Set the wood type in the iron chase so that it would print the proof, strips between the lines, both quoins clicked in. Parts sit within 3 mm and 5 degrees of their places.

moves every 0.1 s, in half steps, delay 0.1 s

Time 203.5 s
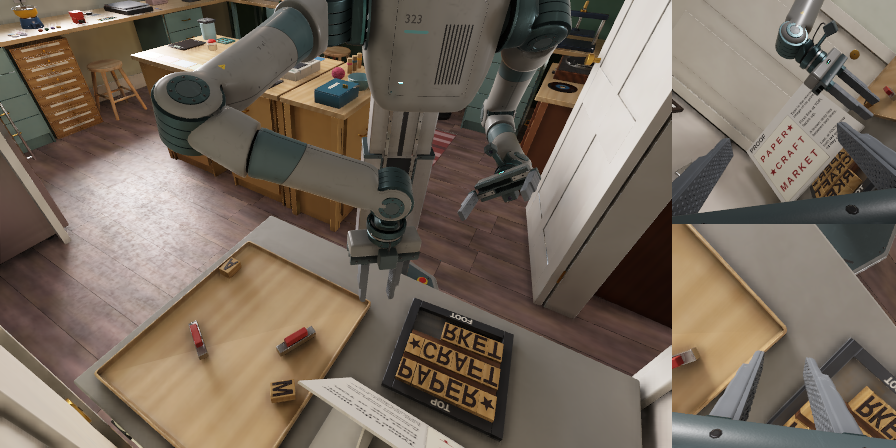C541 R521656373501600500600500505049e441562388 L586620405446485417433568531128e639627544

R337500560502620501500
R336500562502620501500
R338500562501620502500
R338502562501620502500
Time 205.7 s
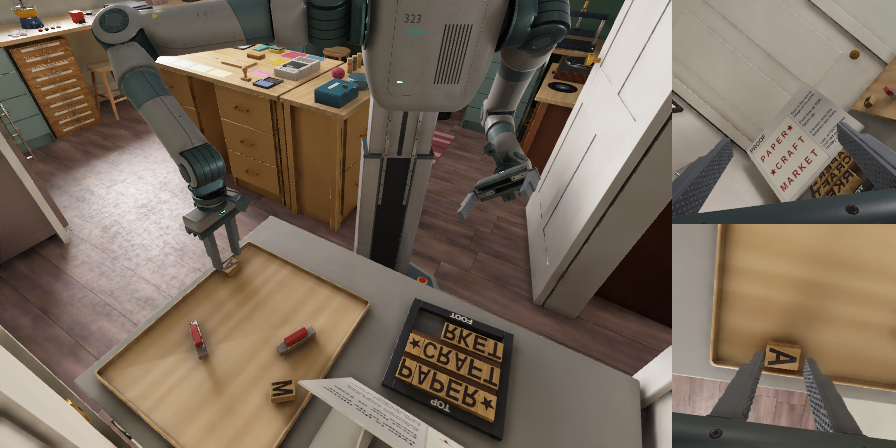C541 R436664402500600500449500414049e390554459 L586620405446485417433568531128e639627544

hold
R503504503500500500507
R505510505
R505524505
R503532503
R503526503
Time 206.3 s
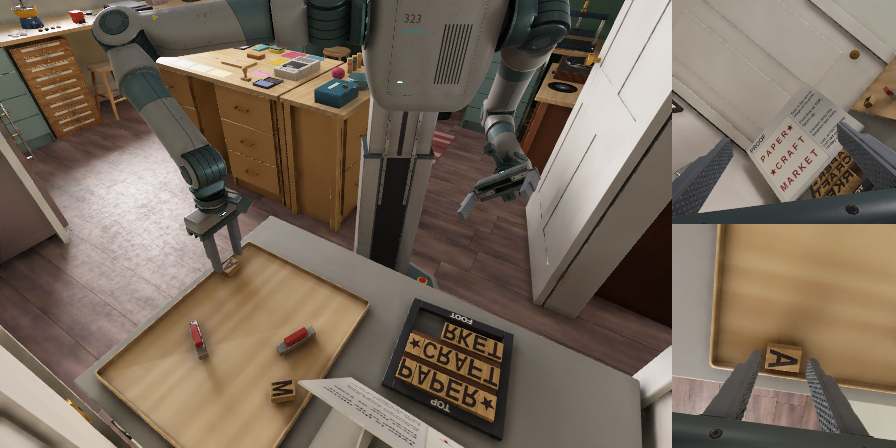C541 R436666403500600500449500414056e390555459 L586620405446485417433568531128e639627544

R501514502
hold
hold
hold
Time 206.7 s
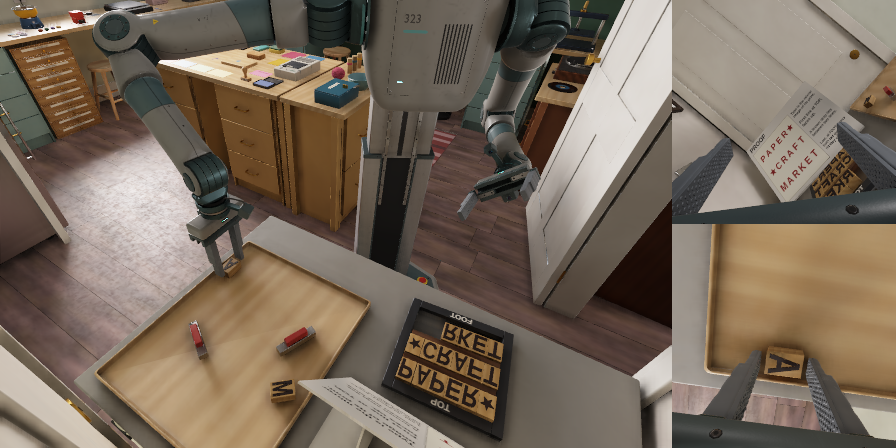C541 R437669403500600500449500414056e390556457 L586620405446485417433568531128e639627544

R502498501500500500481
hold
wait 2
R501494502
R501480502
